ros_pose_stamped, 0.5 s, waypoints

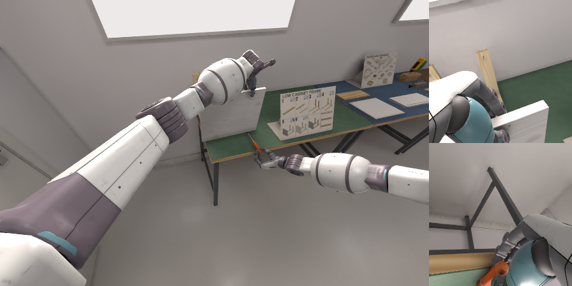R 759 -257 818, 94 33 -6, -24 55 -80, 11, tips 21 41 152, 34 76 154, 9 70 154. L 953 -176 1104, 12 -33 -94, -94 -33 0, 12, tips 22 -45 152, 33 -77 154, 10 -77 154. Base. Head 2 46. Camera 126 3 1536, 70 3 -72, 4 -100 0
right_pose: {position: {x: 0.7593, y: -0.2567, z: 0.8179}, orientation: {x: -0.433, y: 0.584, z: -0.200, w: 0.657}}
right_gripper: {position: 0.0111}
right_thumb: {thumb_x: 0.0208, thumb_y: 0.0412, thumb_z: 0.1525}
right_index: {index_x: 0.0344, index_y: 0.0758, index_z: 0.1540}
right_middle: {middle_x: 0.0094, middle_y: 0.0696, middle_z: 0.1540}
left_pose: {position: {x: 0.9533, y: -0.1763, z: 1.1035}, orientation: {x: 0.803, y: -0.570, z: 0.144, w: 0.101}}
left_gripper: {position: 0.0119}
left_thumb: {thumb_x: 0.0220, thumb_y: -0.0450, thumb_z: 0.1516}
left_index: {index_x: 0.0333, index_y: -0.0773, index_z: 0.1542}
left_middle: {middle_x: 0.0098, middle_y: -0.0773, middle_z: 0.1537}
base: {forward: 0.0000, left: 0.0000, turn_left: 0.000}
head: {pan: 0.036, tilt: 0.802}

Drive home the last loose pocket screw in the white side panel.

right_pose: {position: {x: 0.7658, y: -0.2579, z: 0.8212}, orientation: {x: -0.188, y: 0.695, z: 0.073, w: 0.690}}
right_gripper: {position: 0.0000}
right_thumb: {thumb_x: 0.0268, thumb_y: 0.0672, thumb_z: 0.1435}
right_index: {index_x: 0.0312, index_y: 0.0587, index_z: 0.1474}
right_middle: {middle_x: 0.0084, middle_y: 0.0600, middle_z: 0.1497}
left_pose: {position: {x: 0.9517, y: -0.1769, z: 1.0992}, orientation: {x: 0.802, y: -0.571, z: 0.141, w: 0.103}}
left_gripper: {position: 0.0000}
left_thumb: {thumb_x: 0.0234, thumb_y: -0.0678, thumb_z: 0.1426}
left_index: {index_x: 0.0311, index_y: -0.0622, index_z: 0.1492}
left_middle: {middle_x: 0.0078, middle_y: -0.0644, middle_z: 0.1488}
base: {forward: -0.0001, left: 0.0001, turn_left: 0.000}
